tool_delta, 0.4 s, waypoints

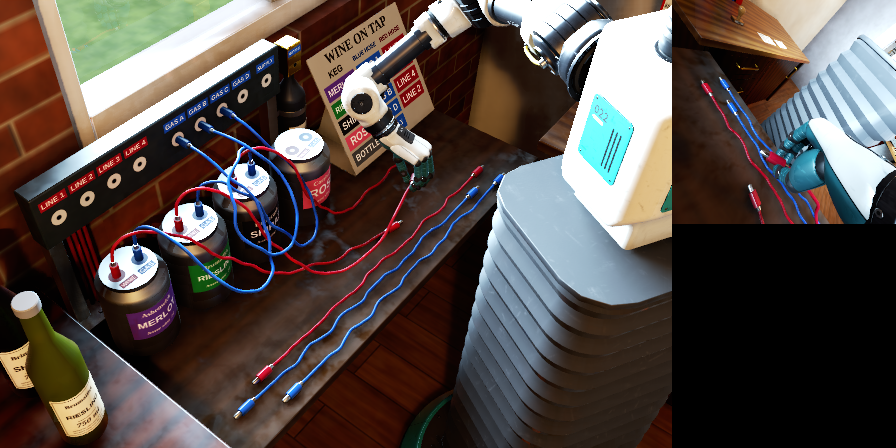R 173 1057 1156, 7 99 -10, 95 -9 -28, 9, tips 16 35 124, 21 60 126, 4 58 125, -13 54 122, -28 54 109. Base. Camera 1187, 1 72 69, 100 -1 0

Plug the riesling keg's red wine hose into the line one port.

R421468440511494480491t502523491i499483494m501493497r501497499l500499500 B500500500
